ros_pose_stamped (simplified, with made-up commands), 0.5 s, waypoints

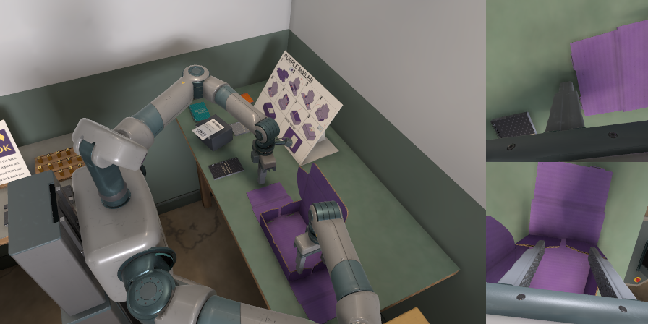R 519 -214 81, 0 0 -100, -100 2 0, 76. L 547 189 24, -4 1 -100, -12 -99 0, 0. Base. Camera 118 -611 1118, 27 62 -74, 91 -41 -1
right_pose: {position: {x: 0.5193, y: -0.2140, z: 0.0811}, orientation: {x: -0.699, y: 0.716, z: 0.000, w: 0.000}}
right_gripper: {position: 0.0759}
left_pose: {position: {x: 0.5470, y: 0.1894, z: 0.0238}, orientation: {x: -0.998, y: 0.062, z: 0.019, w: 0.002}}
left_gripper: {position: 0.0000}
base: {forward: 0.0000, left: 0.0000, turn_left: 0.000}

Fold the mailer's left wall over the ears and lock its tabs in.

right_pose: {position: {x: 0.5194, y: -0.2147, z: 0.0730}, orientation: {x: -0.697, y: 0.717, z: -0.001, w: 0.002}}
right_gripper: {position: 0.0762}
left_pose: {position: {x: 0.5458, y: 0.1762, z: 0.0114}, orientation: {x: -0.998, y: 0.064, z: 0.018, w: 0.001}}
base: {forward: 0.0000, left: -0.0002, turn_left: -0.001}
